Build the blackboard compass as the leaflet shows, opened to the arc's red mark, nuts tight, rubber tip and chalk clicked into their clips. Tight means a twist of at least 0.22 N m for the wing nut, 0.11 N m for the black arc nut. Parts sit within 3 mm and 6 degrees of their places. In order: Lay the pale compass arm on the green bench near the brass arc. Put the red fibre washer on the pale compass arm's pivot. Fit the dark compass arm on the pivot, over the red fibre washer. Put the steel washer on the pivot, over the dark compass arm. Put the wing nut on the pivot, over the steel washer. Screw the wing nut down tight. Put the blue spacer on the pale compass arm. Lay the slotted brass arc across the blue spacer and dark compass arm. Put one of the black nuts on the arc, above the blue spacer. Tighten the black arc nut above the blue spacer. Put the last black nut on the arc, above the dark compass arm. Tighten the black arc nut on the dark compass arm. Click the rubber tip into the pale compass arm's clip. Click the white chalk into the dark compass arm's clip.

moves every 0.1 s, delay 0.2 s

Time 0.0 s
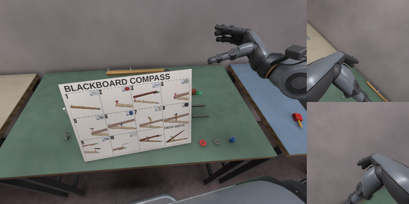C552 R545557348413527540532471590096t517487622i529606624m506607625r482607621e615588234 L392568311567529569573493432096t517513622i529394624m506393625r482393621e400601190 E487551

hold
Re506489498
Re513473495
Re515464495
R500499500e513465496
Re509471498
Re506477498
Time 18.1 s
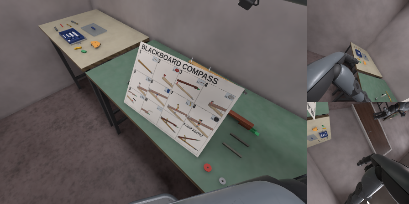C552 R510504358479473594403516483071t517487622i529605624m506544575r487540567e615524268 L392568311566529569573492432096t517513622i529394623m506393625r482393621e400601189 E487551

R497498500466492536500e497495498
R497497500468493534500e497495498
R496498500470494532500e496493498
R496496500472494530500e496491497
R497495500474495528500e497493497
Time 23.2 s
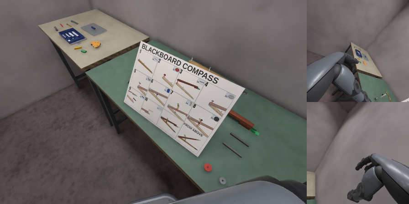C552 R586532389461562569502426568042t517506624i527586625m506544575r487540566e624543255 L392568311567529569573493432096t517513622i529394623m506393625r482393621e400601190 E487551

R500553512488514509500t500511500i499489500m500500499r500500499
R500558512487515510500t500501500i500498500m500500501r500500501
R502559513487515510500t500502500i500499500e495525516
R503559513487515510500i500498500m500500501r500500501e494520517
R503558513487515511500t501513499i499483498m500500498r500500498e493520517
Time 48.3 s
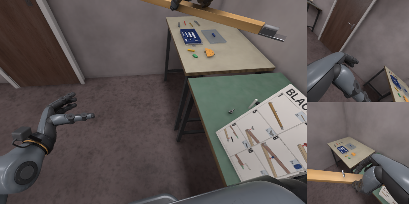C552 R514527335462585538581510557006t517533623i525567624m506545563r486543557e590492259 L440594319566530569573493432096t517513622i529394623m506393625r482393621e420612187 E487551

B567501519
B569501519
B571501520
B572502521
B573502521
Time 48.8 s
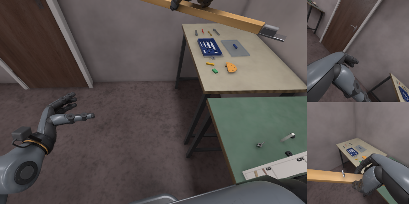C552 R514527335463585538581510557006t517533623i525567624m506545563r486543557e591492254 L440594319566530569573493432096t517513622i529394623m506393625r482393621e421612184 E487551

L499500499 B574501520
B574501519
B574501521
B573502522
B572502520
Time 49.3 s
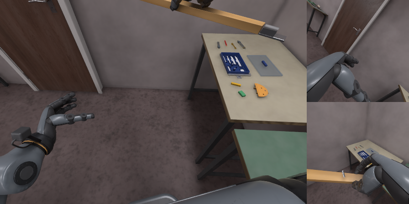C552 R514527335463585538581510557006t517533623i525567624m506545563r486543557e592492254 L440594319566530569573493432096t517513622i529394623m506393625r482393621e421612183 E487551

B570501519
L500500500 B568501517
Rt510535483 B566501518
B563501519
B559501517
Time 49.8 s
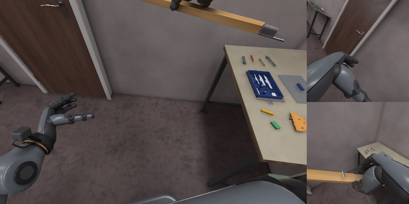C552 R514528335463585538581510557006t517533623i525567624m506545563r486543557e590492258 L440594319567530569573493432096t517513622i529394623m506393625r482393621e420612187 E487551

B555501516
B551501514
B547501512
B542501511
B537501510
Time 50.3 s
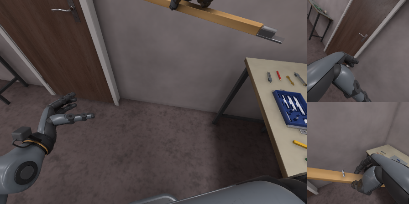C552 R514528335463585538581510557006t518533623i525567624m506545563r486543557e590492258 L440594319567530569573493432096t517513622i529394623m506393625r482393621e420612187 E487551

B532501508
B527500506
B522500504
R501499498 B516500504
B510500504
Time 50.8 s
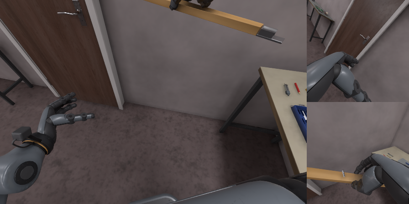C552 R514528335463585538581510557006t518533623i525567624m506545563r486543557e591492258 L440595319567530568573492432096t517513622i529394623m506393625r482393621e420612187 E487551

Rt507535483
B500500499
B499500492
B500500483
B500500474
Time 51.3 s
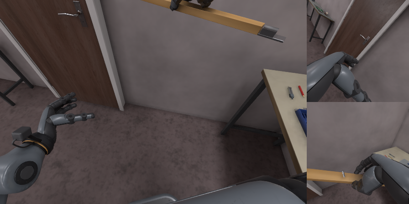C552 R514527335463585538581510557006t517533623i525567624m506545563r486543557e590492259 L440594319567530569573493432096t517513622i529394623m506393625r482393621e420612187 E487551

R501500501 L501500501 B500500467
B500500460
B500500454
R501500499 L501500500 B500500448
R501500500 B500500443
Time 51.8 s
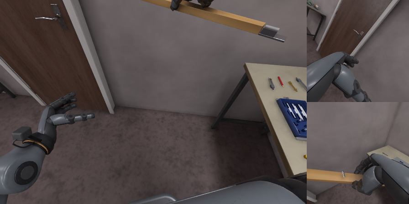C552 R514527335463585538581510557006t517533623i525567624m506545563r486543557e591492258 L440594319567530569573493432096t517513622i529394623m506393625r482393621e420612187 E487551

B501500438
B501500432
B500500428
B499500424
R501499499 B500500421
